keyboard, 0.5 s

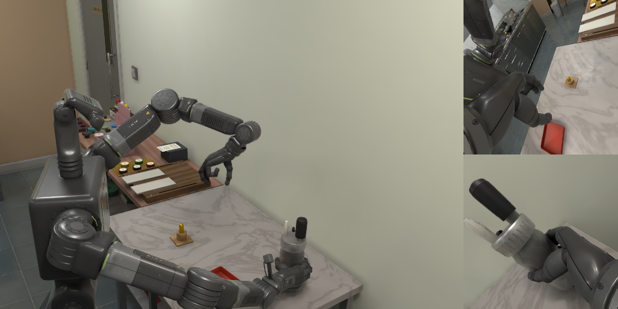R 222 921 1269, 5 17 98, 100 -1 -5, 73, tips 16 3 124, 20 91 125, 4 92 125, -13 93 121, -28 90 109. L -35 699 1419, 0 100 0, 98 0 -21, 56, tips 15 -11 124, 24 -82 126, 6 -82 125, -10 -40 66, -21 -40 60. Base. Camera 1021, 1 39 92, 100 -2 0

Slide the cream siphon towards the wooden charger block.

R> a45 r15 w31 x15
